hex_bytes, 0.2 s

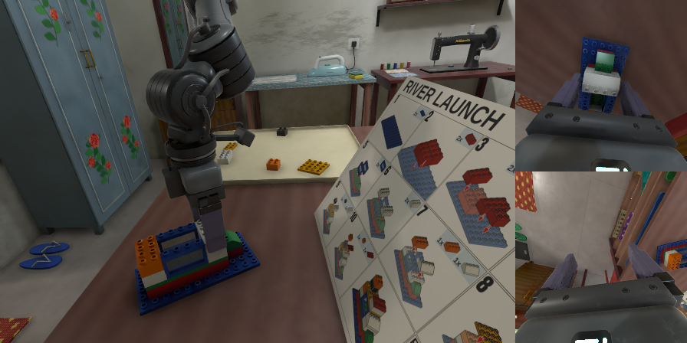R -483 139 383, 0 100 0, 94 0 35, 94. L -104 278 367, 0 100 0, 43 0 -90, 71. Base. Camera 351, -4 45 89, 100 9 0

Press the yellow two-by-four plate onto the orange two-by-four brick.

80080080080080080000080B7E273080F80480E3E2800800800
